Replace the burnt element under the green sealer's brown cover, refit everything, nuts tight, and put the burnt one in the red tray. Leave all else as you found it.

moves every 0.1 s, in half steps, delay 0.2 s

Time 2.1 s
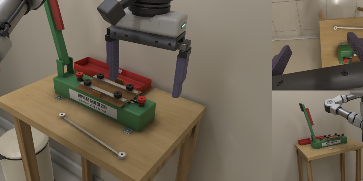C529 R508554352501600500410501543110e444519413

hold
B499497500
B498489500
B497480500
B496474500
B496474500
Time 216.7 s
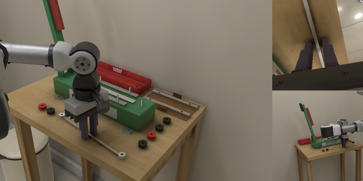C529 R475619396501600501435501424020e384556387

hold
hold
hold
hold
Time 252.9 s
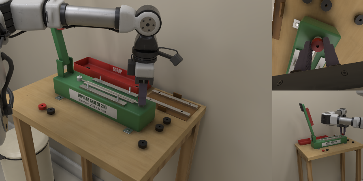C529 R511600414501600501500501400023e420541407

R500500500500606500500
R500500500500604500500
R500500500501602502500
R500500500501592502500
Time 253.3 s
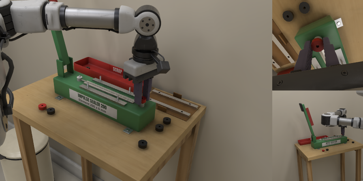C529 R511600414501600501422501437023e420543407

R500500500500578500500e501516502
R500500500500564500500
R500500500500550500500
R500500500500530500500
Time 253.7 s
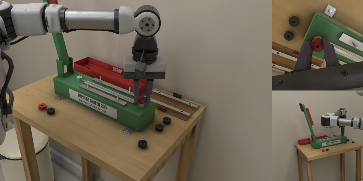C529 R511600414501600501400501496023e420545407

hold
hold
R500500500500502500510
R500500500500502500508
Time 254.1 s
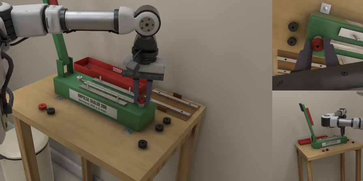C529 R511600414502600501401501513023e420546408

hold
hold
hold
hold
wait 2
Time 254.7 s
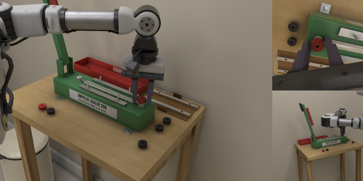C529 R511600414502600501401501514031e420546408

R498484501500500500505
R491468502500496500500
R462462503500484500500
R432466506500474500500
R410478508500470500500
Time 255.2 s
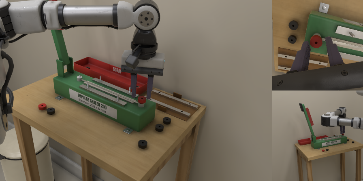C529 R510595414502600501401501512036e419544407

R402492507498468501500
R398500507498468501500
R396502509500468500500
R396500509500468500500
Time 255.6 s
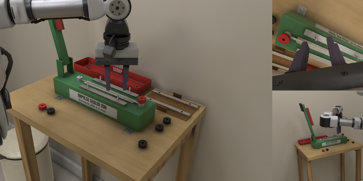C529 R490591416501600501401501488036e403542400

R399500509498470501500
R398500512498470501500
R398500517500468500500
R399500522500468500500
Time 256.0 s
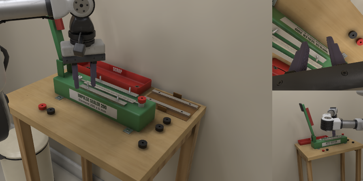C529 R470592418501600501405501468036e384543387

R401502525498468501500
R405510527498470501500e463514448
R411524528500470500500
R437548520500468500500
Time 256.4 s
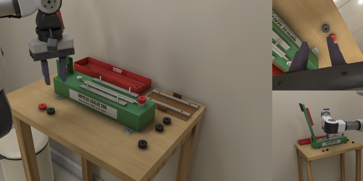C529 R445592424501600501418501443036e372544373

R467568510501468502500
R490570503501470502500
R497558500500472500500
R500540500500480500500
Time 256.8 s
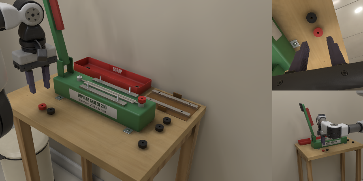C529 R434603428501600501433501426036e367549365

R500526500500490500500
R500514500
hold
hold
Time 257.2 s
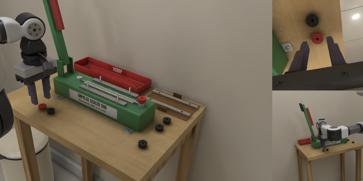C529 R433612428501600501443501418036e366554365

hold
R503514500
R503528500498500501500
R502530499
R500524500
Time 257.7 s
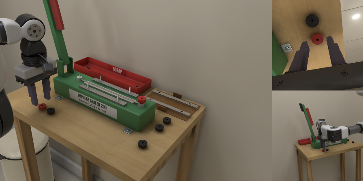C529 R433612428501600501443501418036e366555365

R500514500
hold
hold
R500498500500500500464
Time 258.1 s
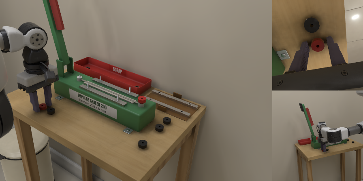C529 R434618428501600500443500418036e367557366

hold
hold
hold
hold
hold
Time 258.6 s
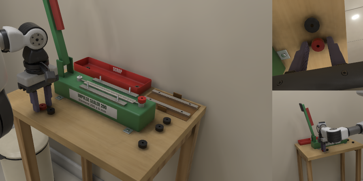C529 R434618428501600500443500418030e367557366

hold
hold
R500484500500496500500
R500464500500492500500
R500436500500484500500e498474501
